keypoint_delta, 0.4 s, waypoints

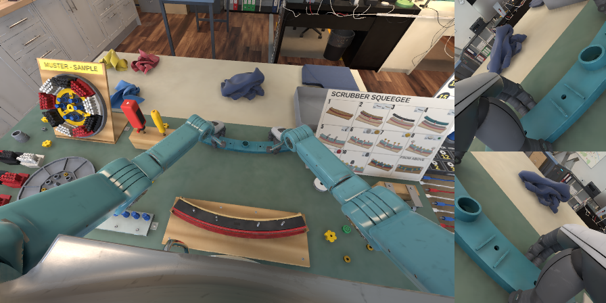R 196 635 476, 0 100 5, -8 -5 100, 45, tips 15 17 124, 23 78 125, 6 78 125. L -39 635 508, 2 100 4, -35 5 -94, 45, tips 15 -16 124, 24 -76 125, 7 -76 125. Base. Camera 651, 0 82 58, 100 0 0

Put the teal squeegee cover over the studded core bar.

R495480494499499514501500486t501516497i499491499m500492498 L495480493504500515495501489t501485498i499509499m499508498 B500500500
